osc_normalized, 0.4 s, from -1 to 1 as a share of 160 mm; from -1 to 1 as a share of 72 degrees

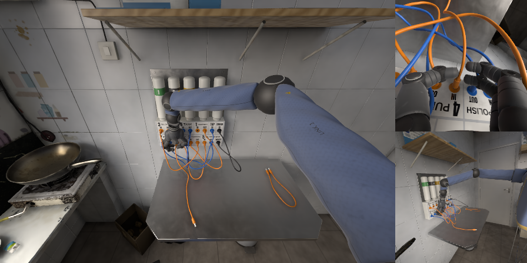R 870 248 197, 23 9 -97, -34 94 1, 11, tips 0 -17 158, 15 18 160, -15 16 160. Base. Head 7 31. Camera 147 10 773, 85 11 -52, 13 -99 0

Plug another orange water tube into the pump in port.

[0.006, -0.028, 0.003, -0.138, -0.077, 0.199, 0.77, 0.000, -0.008, 0.006, 0.000, 0.000, 0.000, 0.000, 0.000, 0.000, 0.001, 0.000, -0.001, 0.000, 0.000]
